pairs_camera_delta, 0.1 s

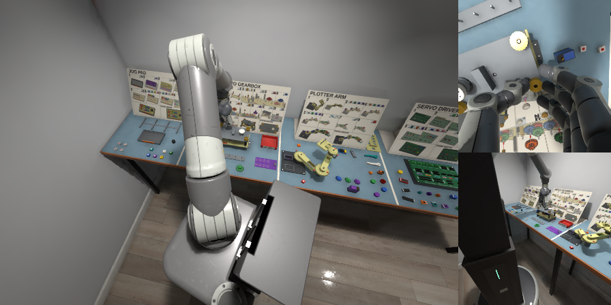R -42 -174 1032, -3 54 84, -84 -47 28, 19, tips 0 -20 175, 30 14 176, 0 22 179, -30 15 177. Base. Head -64 56. Camera 874, 0 -56 -83

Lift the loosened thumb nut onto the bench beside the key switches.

position x=+0 y=-2 z=+1 rotation rx=+0.0 ry=-15.7 rz=-23.3 grip=-15 thumb thumb_x=+0 thumb_y=+6 thumb_z=-3 index index_x=+0 index_y=+1 index_z=+0 middle middle_x=+0 middle_y=-9 middle_z=-3 ring ring_x=+0 ring_y=+0 ring_z=+0 | base forward=+0 left=+0 turn_left=+0.0
